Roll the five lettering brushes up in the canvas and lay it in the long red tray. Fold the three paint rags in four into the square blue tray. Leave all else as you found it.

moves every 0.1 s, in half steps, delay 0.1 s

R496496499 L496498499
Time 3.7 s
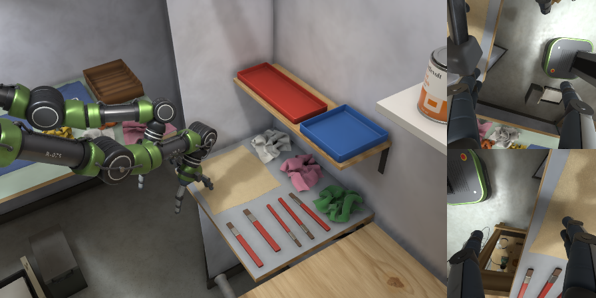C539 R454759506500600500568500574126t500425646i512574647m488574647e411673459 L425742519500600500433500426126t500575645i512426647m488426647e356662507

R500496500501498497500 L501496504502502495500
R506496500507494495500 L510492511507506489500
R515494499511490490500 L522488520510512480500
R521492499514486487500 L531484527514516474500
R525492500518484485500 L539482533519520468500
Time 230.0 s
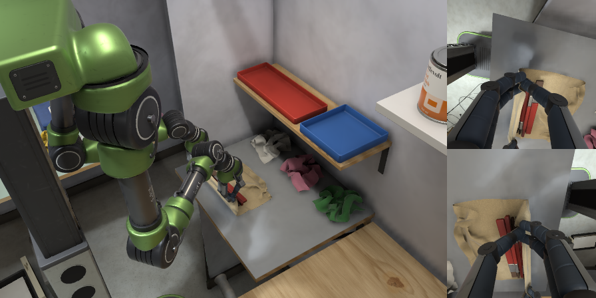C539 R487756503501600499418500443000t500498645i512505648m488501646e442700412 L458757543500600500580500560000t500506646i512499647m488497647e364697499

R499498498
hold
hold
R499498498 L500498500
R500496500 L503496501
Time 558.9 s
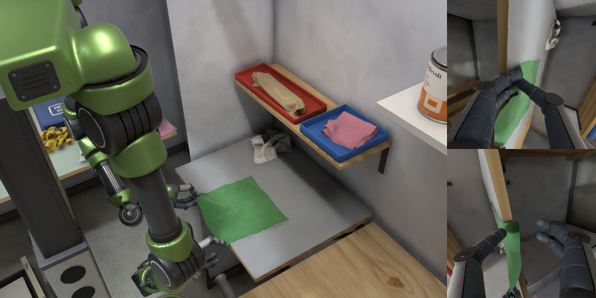C539 R474775462578541547462591483050t500466645i512533646m488533646e458697398 L456762510575547546540412525000t500500644i512492648m488491648e368694533

hold
hold
R497498499
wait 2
R497500499
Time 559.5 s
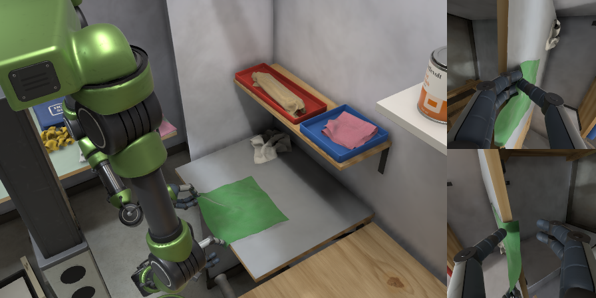C539 R473775462578541547462591483050t500466645i512533646m488533646e458697398 L456762510575547546541412525000t500500644i512492648m488491648e368694533

hold
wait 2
Rt500483501i500494502m500495502
Ri500489498m500489498
Rt500483500i500488498m500489498
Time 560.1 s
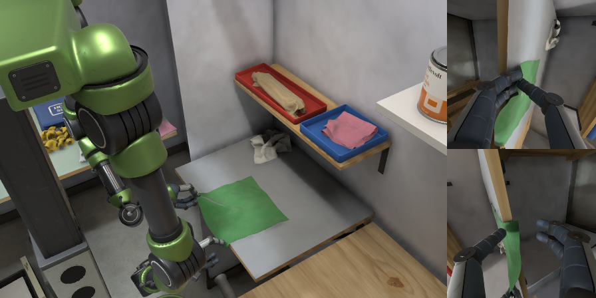C539 R473775462578541547462591483056t500458646i512531647m488531647e458697398 L456762510575547546541412525000t500500644i512492648m488491648e368694533

Rt500486499i500489497m500489497
Rt500488499i500489497m500489497
Ri500489496m500489496
Ri500490496m500490496
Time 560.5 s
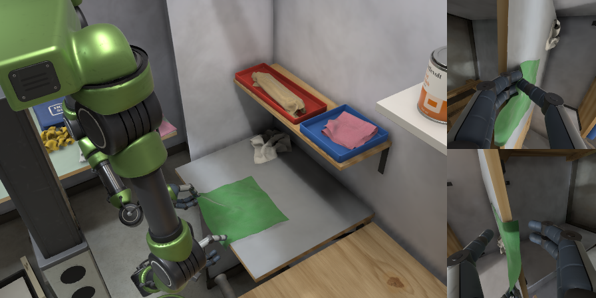C539 R473775462578541547462591483059t500440646i512516644m488516644e458697398 L456762510575547546541412525000t500500644i512492648m488491648e368694533

Ri500491497m500491497
Ri500492498m500492498
Ri500492498m500492498
Ri500492498m500492498
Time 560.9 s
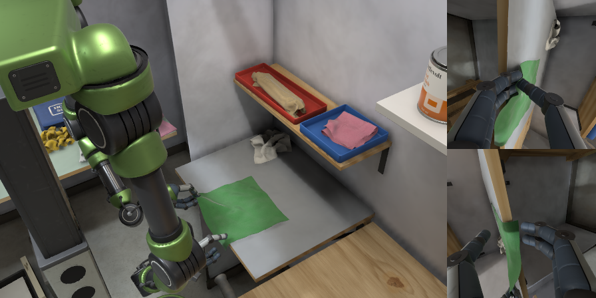C539 R473775462578541547462591483050t500438645i512505640m488506640e458697398 L456762510575547546541412525000t500500644i512492648m488491648e368694533

Ri500492497m500492497
Ri500493497m500492497
Rm500495498
R500502500
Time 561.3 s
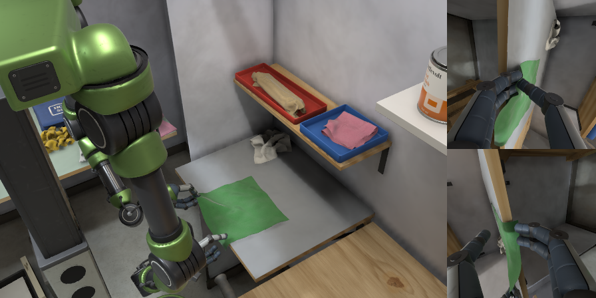C539 R473775462578541547462591483040t500438645i512496637m488496637e458697398 L456762510575547546541412525000t500500644i512492648m488491648e368694533

R503506503
R506510506498500501500
R509516507
R512520509497500503500
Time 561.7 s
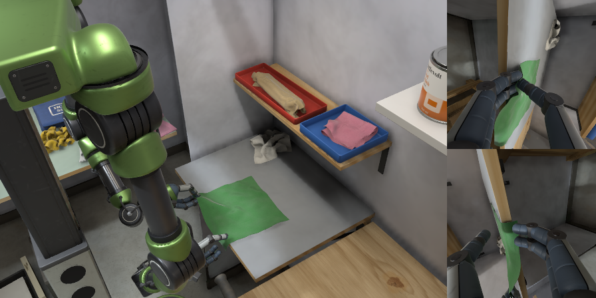C539 R474776462578541547462591483040t500438645i512495636m488495636e457697399 L456762510575547546541412525000t500500644i512492648m488491648e368694533

R513520508
R515518512
R517514513499500503500
R518510515
